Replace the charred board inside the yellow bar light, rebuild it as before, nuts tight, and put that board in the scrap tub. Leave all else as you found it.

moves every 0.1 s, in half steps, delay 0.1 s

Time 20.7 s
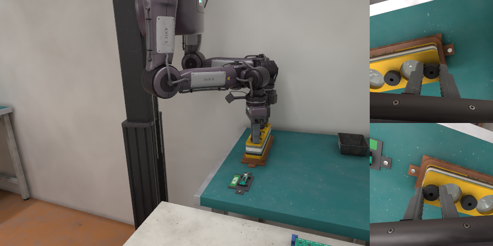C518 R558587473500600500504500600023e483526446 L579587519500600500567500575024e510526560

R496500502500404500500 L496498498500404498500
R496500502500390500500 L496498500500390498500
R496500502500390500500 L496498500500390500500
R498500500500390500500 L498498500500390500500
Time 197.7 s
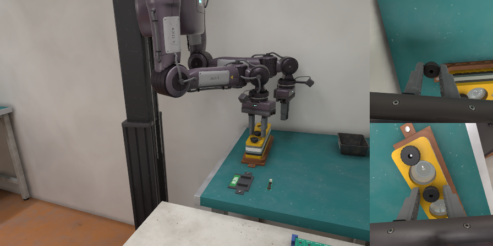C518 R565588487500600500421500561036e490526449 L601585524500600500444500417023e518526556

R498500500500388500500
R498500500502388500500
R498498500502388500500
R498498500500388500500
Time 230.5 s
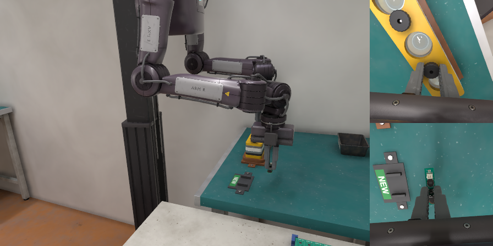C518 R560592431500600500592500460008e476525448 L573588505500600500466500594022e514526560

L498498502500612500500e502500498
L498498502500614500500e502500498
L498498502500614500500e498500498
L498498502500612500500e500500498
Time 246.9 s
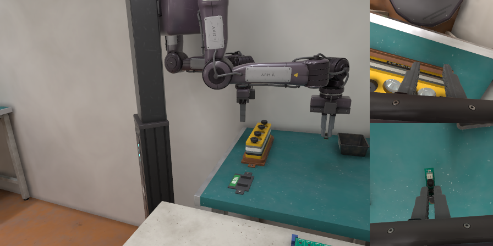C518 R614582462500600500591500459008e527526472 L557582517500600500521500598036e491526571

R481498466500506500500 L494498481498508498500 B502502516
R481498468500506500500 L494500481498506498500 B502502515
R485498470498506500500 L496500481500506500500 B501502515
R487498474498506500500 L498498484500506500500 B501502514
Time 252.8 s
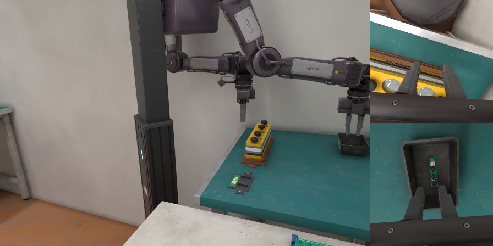C518 R647587483501600500592499460033e559521473 L557582517500600500521500598036e491526571

R442464476
R458476482
R477488492
hold
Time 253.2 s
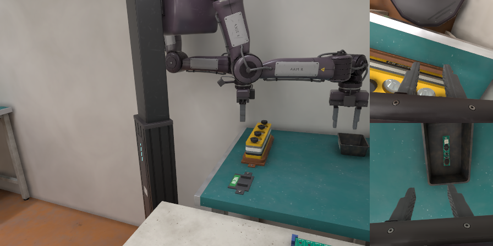C518 R638581479501600500592500460050e549524476 L557582517500600500521500598036e491526571

hold
hold
R496498502498500500500
hold
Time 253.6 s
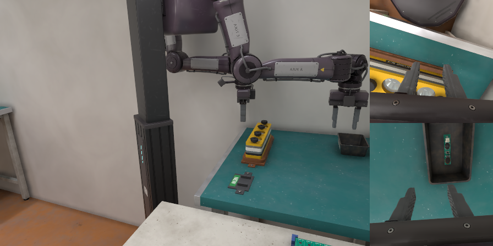C518 R638582479500600500592500460050e549524475 L557582517500600500521500598036e491526571

hold
hold
hold
hold
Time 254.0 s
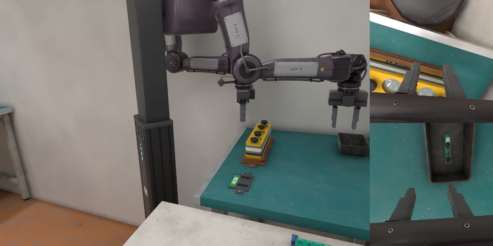C518 R638582479500600500592500460050e549524475 L557582517500600500521500598036e491526571

hold
hold
hold
hold
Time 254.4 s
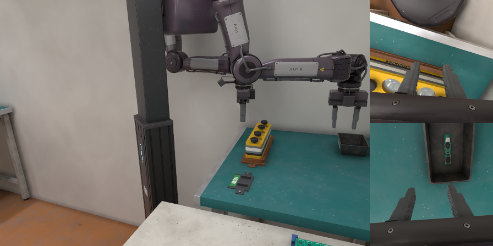C518 R638582479500600500592500460050e549524475 L557582517500600500521500598036e491526571

done
